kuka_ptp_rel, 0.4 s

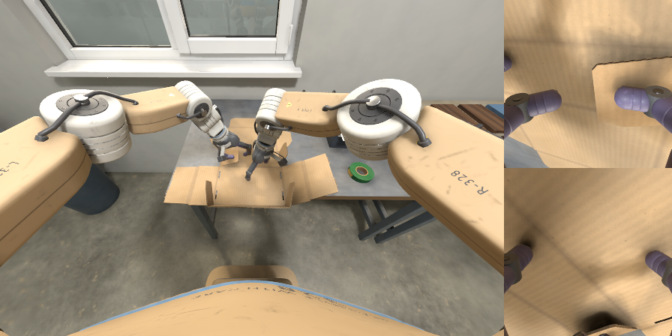R joints 94 -15 -127 45 -53 24 19, 501 -24 18, 11 13 -99, -78 63 0, 94, tips 0 -55 146, 0 56 145. L joints 89 1 -108 45 -51 16 49, 550 49 33, 18 -35 -92, 9 94 -34, 39, tips 0 28 131, 0 -28 130. Torso joints 434. Base. Head 0 52. Camera 101 0 536, 61 0 -79, 0 -100 0

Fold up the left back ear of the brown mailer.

R: PTP_REL {A1 -0.25, A2 -0.07, A3 -0.10, A4 -0.22, A5 0.09, A6 -0.03, A7 -0.07}
R: GRIP(91.7)
L: PTP_REL {A1 5.55, A2 17.40, A3 11.23, A4 30.41, A5 -7.72, A6 -14.16, A7 23.14}
L: GRIP(40.3)
SET_torso({t1 1.4})
